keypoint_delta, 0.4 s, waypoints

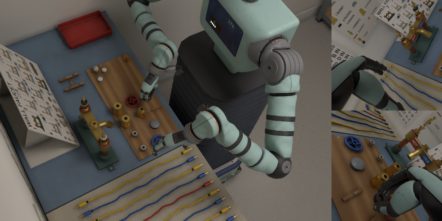R 62 1401 892, 0 100 0, -62 0 -78, 15, tips 12 21 105, 21 49 106, 6 48 105. L 129 1213 583, 0 100 0, 98 0 17, 81, tips 13 10 103, 18 -89 104, 3 -90 105. Base. Camera 1458, 8 86 51, 100 -9 0

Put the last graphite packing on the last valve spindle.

R465432445490499489508499512t501510498i498494498m499494498 L500500500500500499500501500 B500500500
